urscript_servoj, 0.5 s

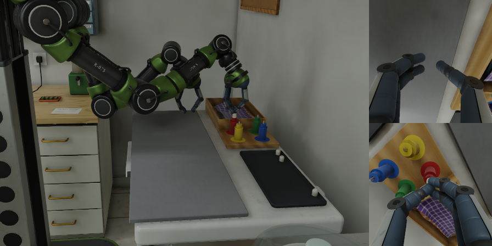R joints -26 44 77 -32 -94 -134, 686 4 112, 1 0 -100, -87 50 -1, 0, tips 0 -2 143, 12 5 145, -12 3 146. L joints -15 14 123 -10 -97 -169, 529 122 80, 0 0 -100, 100 1 0, 19, tips 0 18 145, 12 -17 146, -12 -17 146. Torso joints 548. Base. Camera 342 -1245 513, 12 93 -34, 99 -12 2
servoj([-0.4470, 0.7620, 1.3419, -0.5629, -1.6381, -2.3454]) # right
rq_move(255) # right
set_thumb([0.000, -0.002, 0.143]) # right
set_index([0.012, 0.005, 0.145]) # right
set_middle([-0.012, 0.003, 0.146]) # right
servoj([-0.2598, 0.2362, 2.1382, -0.1761, -1.6892, -2.9534]) # left
rq_move(217) # left
set_thumb([0.000, 0.018, 0.145]) # left
set_index([0.012, -0.017, 0.146]) # left
set_middle([-0.012, -0.017, 0.146]) # left
set_torso([0.548])
set_base([0.000, 0.000, 0.0000])

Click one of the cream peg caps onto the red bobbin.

servoj([-0.4482, 0.7489, 1.3165, -0.5575, -1.6173, -2.3281]) # right
set_thumb([0.000, 0.001, 0.141]) # right
set_index([0.012, 0.001, 0.144]) # right
set_middle([-0.012, -0.001, 0.144]) # right
servoj([-0.2574, 0.2415, 2.1315, -0.1741, -1.6897, -2.9546]) # left
rq_move(216) # left
set_torso([0.547])
set_base([0.000, 0.000, -0.0001])
